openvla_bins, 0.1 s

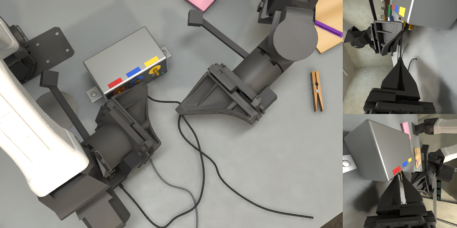R -52 -39 644, 64 -51 57, 34 -47 -81, 10. L 19 -10 632, -70 71 8, 26 15 95, 0. Camera 647, -2 -30 -96

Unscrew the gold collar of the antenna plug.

128 128 128 127 129 128 78 128 128 128 128 128 128 0
